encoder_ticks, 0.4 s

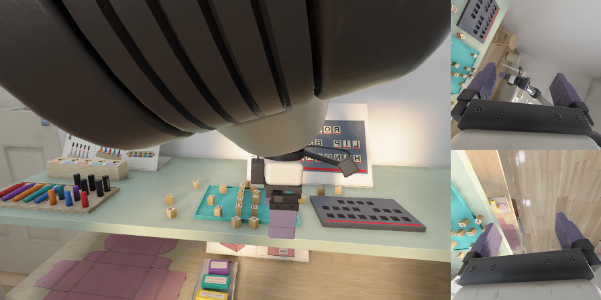R joints 12 35 -81 113 17 -81 80, 180 -115 930, 0 0 -100, 0 -100 0, 94. L joints -42 11 40 136 92 -74 22, 224 327 1194, 62 -66 -42, 27 -32 91, 94. Torso joints 724. Base. Camera 127 -511 1151, -9 96 -27, 100 9 0
2188,2446,1122,3337,2246,1131,2954,94,1573,2173,2505,3597,3098,1203,2304,94,724,0,0,2048

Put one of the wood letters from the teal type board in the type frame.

2189,2445,1122,3336,2246,1131,2954,94,1573,2174,2506,3597,3099,1203,2304,94,724,-6,1,2138
